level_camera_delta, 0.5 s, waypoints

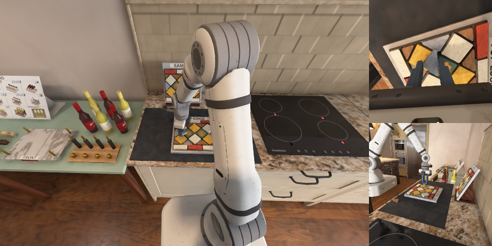R -15 624 490, 0 100 1, 22 -1 97, 28. Base. Camera 1603, 0 75 66, 100 0 0

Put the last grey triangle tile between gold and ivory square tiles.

R586500509499577500472
